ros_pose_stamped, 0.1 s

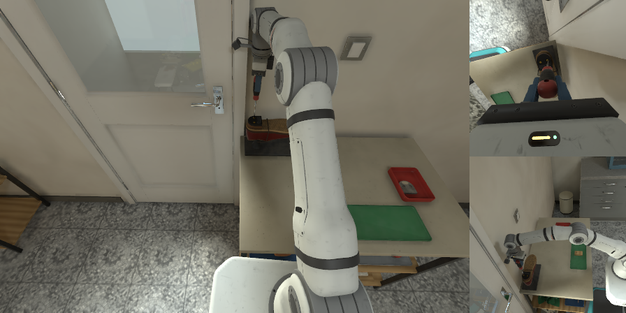R 751 127 345, 4 0 -100, 100 -9 4, 31. Base. Head 5 50. Camera -1 156 820, 64 5 -77, 8 -100 0
pose: {position: {x: 0.7511, y: 0.1270, z: 0.3448}, orientation: {x: 0.737, y: 0.676, z: 0.015, w: 0.013}}
gripper: {position: 0.0311}
base: {forward: 0.0000, left: 0.0000, turn_left: 0.000}
head: {pan: 0.081, tilt: 0.880}

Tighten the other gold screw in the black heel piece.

pose: {position: {x: 0.7502, y: 0.1281, z: 0.3395}, orientation: {x: 0.885, y: 0.466, z: 0.014, w: 0.013}}
gripper: {position: 0.0218}
base: {forward: 0.0001, left: 0.0000, turn_left: 0.000}
head: {pan: 0.082, tilt: 0.877}
